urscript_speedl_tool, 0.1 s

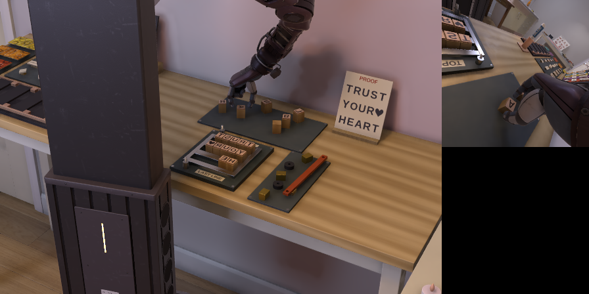R 52 992 1796, 0 100 0, -100 0 5, 19, tips 13 17 105, 13 62 105, 5 36 62, -9 34 55, -18 33 50. Base. Camera 1858, 0 53 85, 100 1 0

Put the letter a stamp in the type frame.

speedl(in_tool([-0.008, 0.004, 0.038, 0.00, 0.00, 0.00]), a=5)
rq_move(216)
set_thumb([0.000, 0.000, 0.000])
set_index([0.000, 0.000, 0.000])
set_middle([0.000, 0.000, 0.000])
set_ring([0.000, 0.000, 0.000])
set_little([0.000, 0.000, 0.000])
set_base([0.000, 0.000, 0.00])
